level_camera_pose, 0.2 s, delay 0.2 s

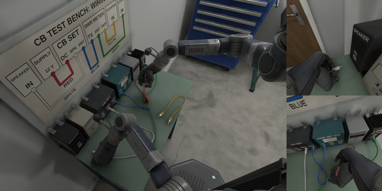R -1 652 540, -21 70 -68, -58 47 66, 12, tips 17 28 106, 17 66 108, 6 43 74, -10 40 66, -21 39 60. L -212 747 231, -43 89 16, 35 0 94, 0, tips 18 -37 105, 19 -56 107, 6 -44 70, -10 -40 62, -21 -40 56. Base. Camera 1602, 0 80 60, 100 1 0
R500663385479570432442547566012t500500500i500500500m500500500r500500500l500500500 L447687308457589516535500594000t500500500i500500500m500500500r500500500l500500500 B500500500

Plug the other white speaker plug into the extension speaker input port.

Rt500501500r500500499 Lt504478485i505521485m500500495r500499496l500499497
